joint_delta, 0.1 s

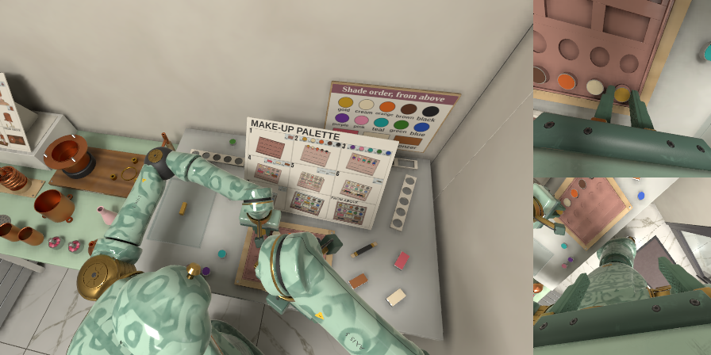R joints 151 34 -78 106 -95 143 -149, 323 -131 325, 0 0 -100, 0 -100 0, 110. L joints 112 27 -92 109 -118 108 -106, 468 75 34, 0 -1 -100, -45 89 0, 24. Torso joints 208. Base. Camera 228 -190 935, 38 35 -86, 62 -78 -5

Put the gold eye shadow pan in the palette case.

L497500498500498497501490 B500500500
